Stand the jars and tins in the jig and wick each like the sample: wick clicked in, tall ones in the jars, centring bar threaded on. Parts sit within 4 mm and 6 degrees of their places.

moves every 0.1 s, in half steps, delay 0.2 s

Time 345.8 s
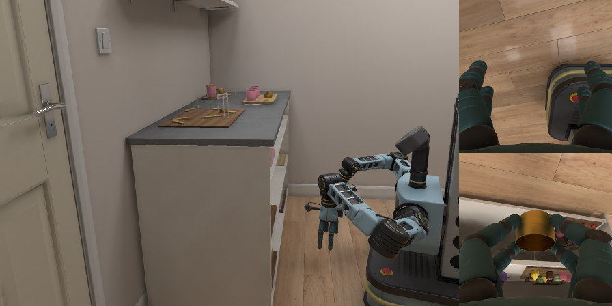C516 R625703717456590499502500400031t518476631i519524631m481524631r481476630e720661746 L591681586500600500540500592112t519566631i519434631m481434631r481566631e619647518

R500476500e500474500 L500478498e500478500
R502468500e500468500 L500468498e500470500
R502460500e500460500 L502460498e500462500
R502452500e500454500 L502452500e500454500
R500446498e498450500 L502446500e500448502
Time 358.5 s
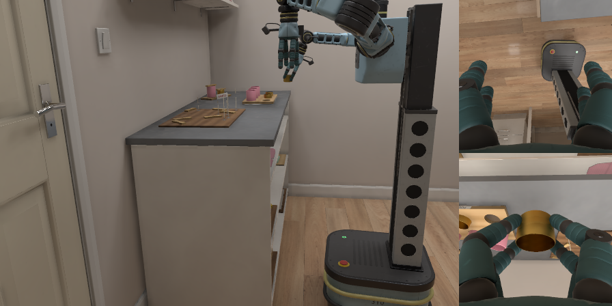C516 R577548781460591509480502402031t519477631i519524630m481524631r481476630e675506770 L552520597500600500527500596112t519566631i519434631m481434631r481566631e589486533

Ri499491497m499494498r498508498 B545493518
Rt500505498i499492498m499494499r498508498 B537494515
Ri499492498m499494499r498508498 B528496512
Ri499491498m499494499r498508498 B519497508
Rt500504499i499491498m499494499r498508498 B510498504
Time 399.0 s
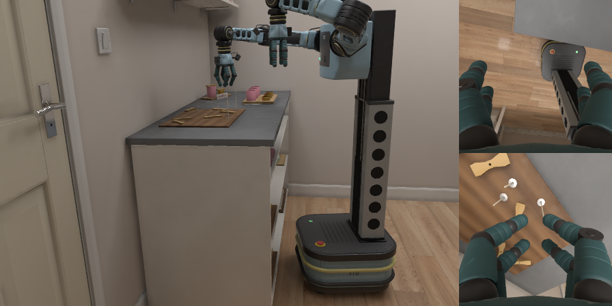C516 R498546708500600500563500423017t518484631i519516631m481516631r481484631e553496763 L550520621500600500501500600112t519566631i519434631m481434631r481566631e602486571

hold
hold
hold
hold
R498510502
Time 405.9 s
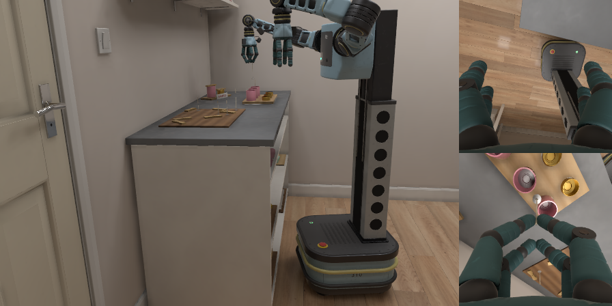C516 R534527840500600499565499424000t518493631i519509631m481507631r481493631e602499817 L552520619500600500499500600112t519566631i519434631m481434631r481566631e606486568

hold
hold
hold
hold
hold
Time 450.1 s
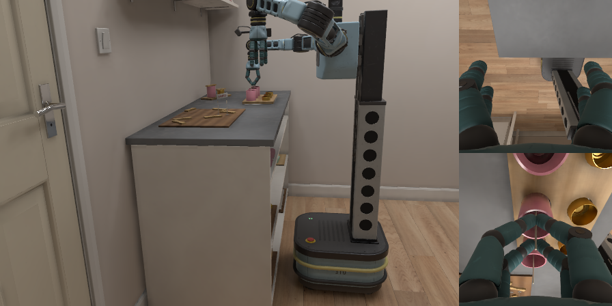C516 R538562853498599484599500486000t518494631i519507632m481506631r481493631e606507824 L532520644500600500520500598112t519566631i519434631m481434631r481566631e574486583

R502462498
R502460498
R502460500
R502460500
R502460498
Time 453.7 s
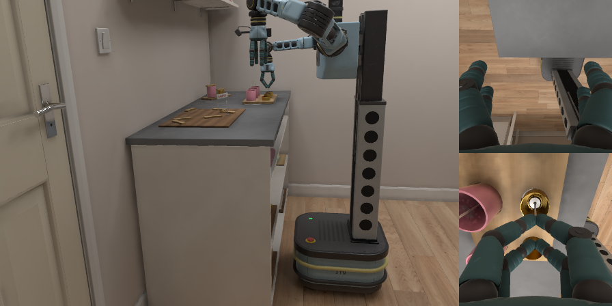C516 R560565842500600499599500486000t518494631i519507632m481506631r481493631e635504827 L532520644500600500520500598112t519566631i519434631m481434631r481566631e574486583

hold
Rt500502500i500496498m500497499r500503499
Rt500501500i500499500m500499500r500501500
Rt500499500i500501500m500501500r500499500
Rt500497499i500503500m500503500r500497500
Rt500495500i500505500m500505500r500495500
Rt500489500i500510500m500509500r500492500
Rt500492500i500507500r500494500
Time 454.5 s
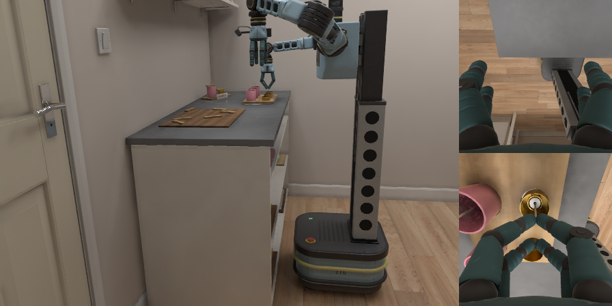C516 R560566842500600500599500486000t518493631i519508632m481507631r481491631e635504827 L532520644500600500520500598112t519566631i519434631m481434631r481566631e574486583

hold
Rt500499500
hold
R500496500
R498488500
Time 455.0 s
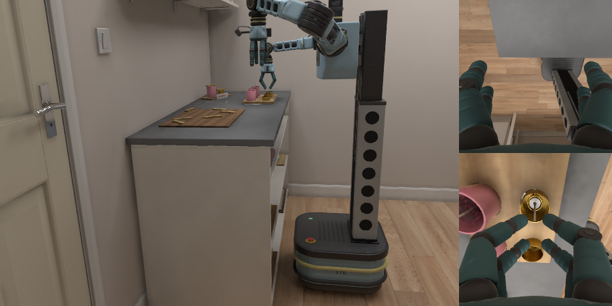C516 R560566842500600499599500486017t518484631i519516632m481516631r481484631e635504827 L532520644500600500520500598112t519566631i519434631m481434631r481566631e574486583

R494480500
R482480501
R474486502
R476492502
hold
R496498500
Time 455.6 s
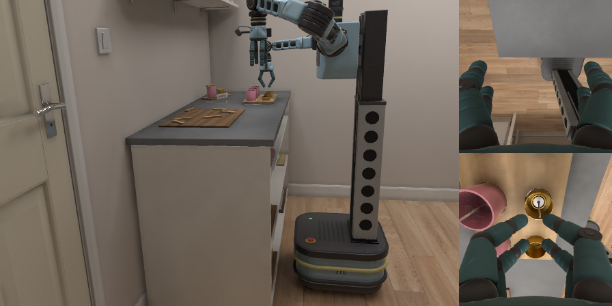C516 R557564842500600499599500486017t518484631i519516632m481516631r481484631e632504827 L532520644500600500520500598112t519566631i519434631m481434631r481566631e574486583

hold
hold
hold
R500502498
R500504496
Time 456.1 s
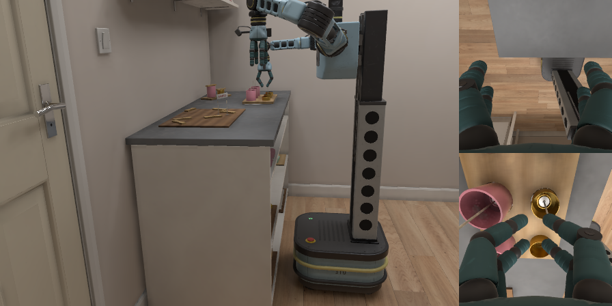C516 R555563843500600499599500486017t518484631i519516632m481516631r481484631e630505827 L532520644500600500520500598112t519566631i519434631m481434631r481566631e574486583

R502504496
R502506496
R504508498
R506512498
R506514498
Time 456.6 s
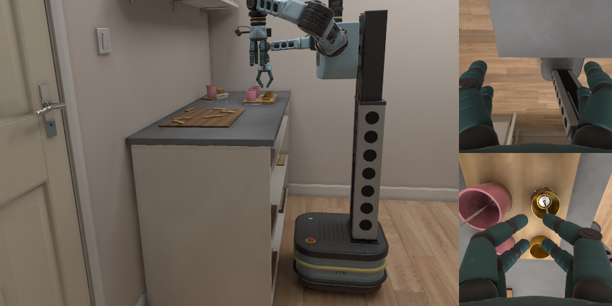C516 R555564842500600499599500486017t518484631i519516632m481516631r481484631e630505827 L532520644500600500520500598112t519566631i519434631m481434631r481566631e574486583

R506516498i500501500
hold
hold
Ri500506503
hold
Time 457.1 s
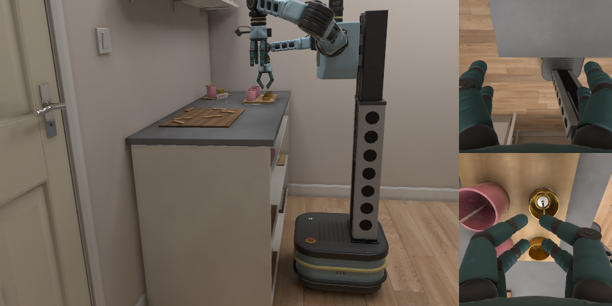C516 R556566842500600500599500486012t518484631i519512629m481516631r481484631e631505827 L532520643500600500520500598112t519566631i519434631m481434631r481566631e574486583

R498500502i500507504
R498490502i500508504
R500486502i500508504
R506484500i500507502
R518488497
R527494494i500499499
R527512494i500496499
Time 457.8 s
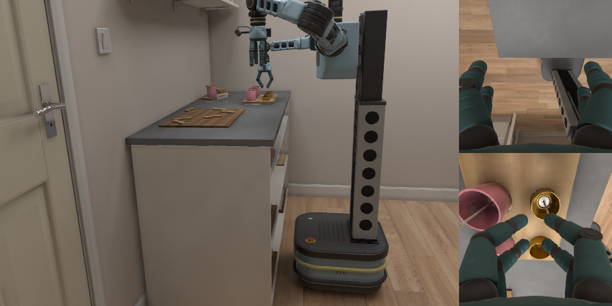C516 R555564842500600500599500486020t518484631i519519633m481516631r481484631e631505827 L532520644500600500520500598112t519566631i519434631m481434631r481566631e574486583

R518528497i500496499
R508536499i500497499
R504534498
R502522498
hold
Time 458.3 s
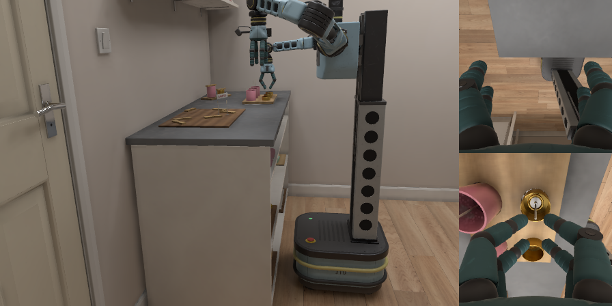C516 R559567842500600500599500486018t518484631i519517632m481516631r481484631e634504827 L532520644500600500520500598112t519566631i519434631m481434631r481566631e574486583

hold
hold
hold
Rt500506500i500494500m500494500r500506500
hold
Rt500506500i500494500m500494500r500506500
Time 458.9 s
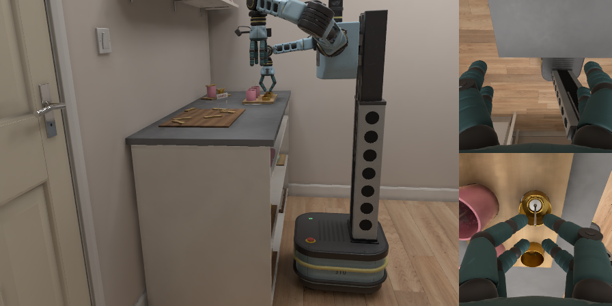C516 R559570842500600499599500486017t518484631i519516631m481516631r481484631e634505827 L532520644500600500520500598112t519566631i519434631m481434631r481566631e574486583

Rt500506500i500494500m500494500r500506500
Rt500506500i500494500m500494500r500506500
Rt500505500i500494500m500494500r500505500
R502496498t500502499i500496498m500496498r500504498
R502492498t500503498i500494497m500495497r500505497
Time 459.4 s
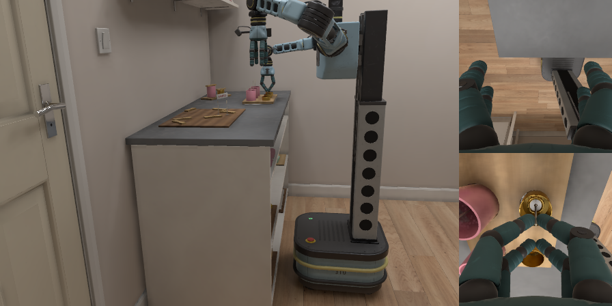C516 R559570842500600499599500486000t518493632i519509632m481507632r481493632e634505827 L532520644500600500520500598112t519566631i519434631m481434631r481566631e574486583

Rm500496497
Rt500506498i500493497m500493497r500507497
hold
hold
R502502498
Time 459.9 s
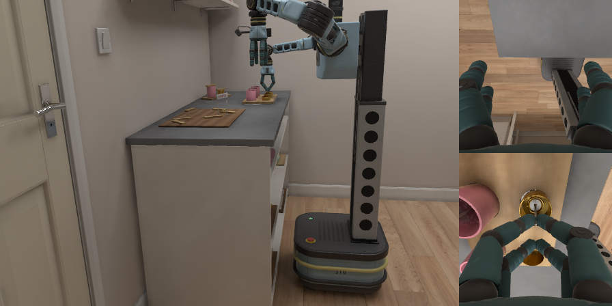C516 R559569842500600499599500486000t518493631i519508631m481506631r481494631e634505827 L532520644500600500520500598112t519566631i519434631m481434631r481566631e574486583

R502504498
R502504498
hold
hold
hold
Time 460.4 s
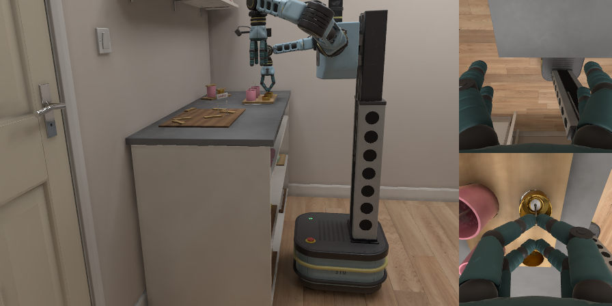C516 R559570842500600499599500486000t518494631i519508631m481506631r481494631e634505827 L532520644500600500520500598112t519566631i519434631m481434631r481566631e574486583

Rt500502499i500496499m500497499r500503499
Rt500500501i500501500m500501500r500501500
Rt500498500i500502500m500502500r500498500
Rt500496500i500504500m500504500r500496500
Rt500490499i500509500m500508500r500491500
Ri500507499
Rt500495500
Rt500499500i500501500
hold
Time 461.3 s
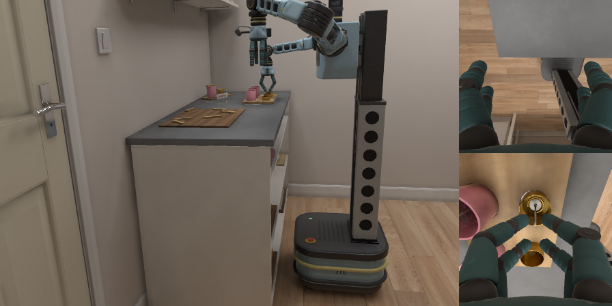C516 R559570842500600499599500486016t518484631i519516631m481514631r481486631e634505827 L532520644500600500520500598112t519566631i519434631m481434631r481566631e574486583

hold
R500492500
R502482500
R502458500
R502430498
R499410492
R491406483500502500500
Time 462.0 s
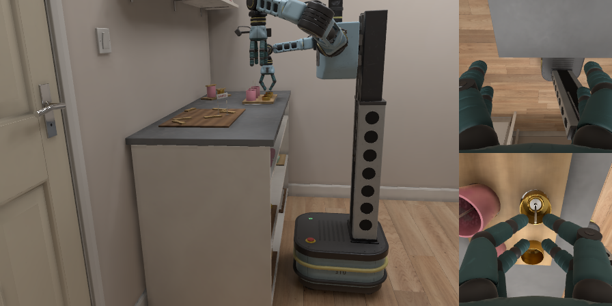C516 R559567842500600500599500486016t518484631i519516632m481516632r481484631e634504827 L532520644500600500520500598112t519566631i519434631m481434631r481566631e574486583

R475420464
R457446438500504498500
R441470415500506498500
R428486398500508498500
R421494389500508500500
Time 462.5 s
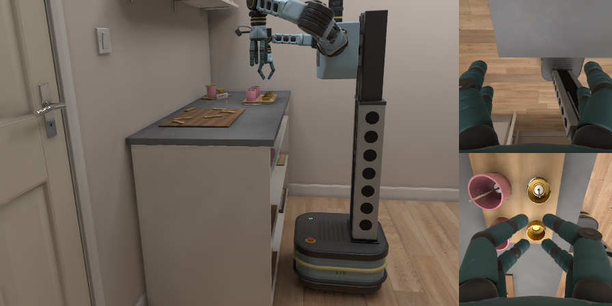C516 R556551837499600500599501485016t518484631i519516632m481516632r481484631e632503827 L532520644500600500520500598112t519566631i519434631m481434631r481566631e574486583

R419496383500508500500e410504495
R419498381498508502500e405500488
R421498381498508502500
R423498380498506502500
R425498378500506500500
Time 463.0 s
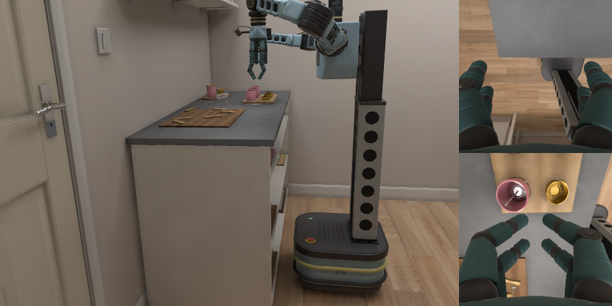C516 R542549817500600500598500480016t518484631i519516632m481516632r481484631e615505826 L532520644500600500520500598112t519566631i519434631m481434631r481566631e574486583

R428498376500508500500
R430498376500508502500
R434498374500508502500
R436498373500508502500
R440498371498508502500
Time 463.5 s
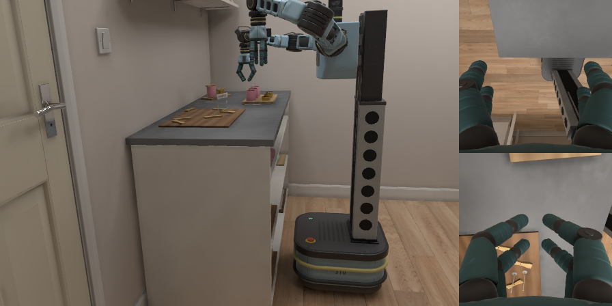C516 R525549790501600500597499474016t518484631i519516632m481516632r481484631e594505819 L532520643500600500520500598112t519566631i519434631m481434631r481566631e574486583

R442498369498508502500
R446498369498508502500
R448498367500508502500e423490410
R452498368500508502500
R453498366500508502500
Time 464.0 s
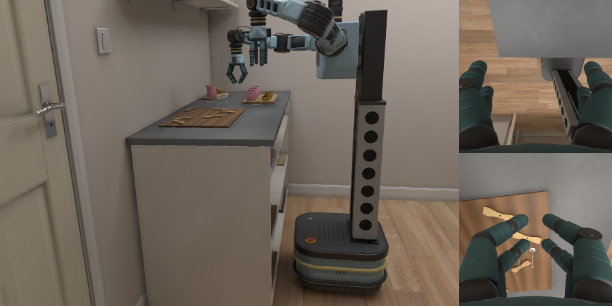C516 R512549763501600500595499469016t518484631i519516632m481516632r481484631e576505804 L532520643500600500520500598112t519566631i519434631m481434631r481566631e574486583

R454498368500508502500
R456498372500508502500
R463498391500506504500
R472500418498506504500
R482500448
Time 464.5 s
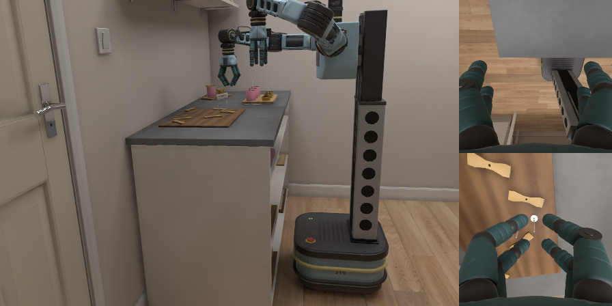C516 R502549736501600500593499464016t518484631i519516632m481516632r481484631e562503782 L532520643500600500520500598112t519566631i519434631m481434631r481566631e574486583

R492500475
R499498492500500502500
hold
hold
hold
